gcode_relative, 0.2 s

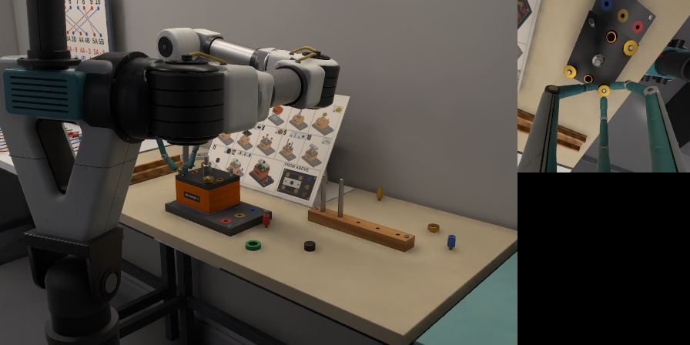R 495 74 118, 0 0 -100, -94 35 0, 28, tips 0 -20 199, 17 10 199, -18 10 199. Base. Camera -668 -609 532, 88 36 -31, 38 -92 -1

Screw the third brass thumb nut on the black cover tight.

G91 G1 X0.0 Y-0.2 Z-0.4 A0.0 B0.0 C22.8 S29.3
M100 (thumb) 0.0 -0.9 0.0
M100 (middle) -0.2 1.1 0.0
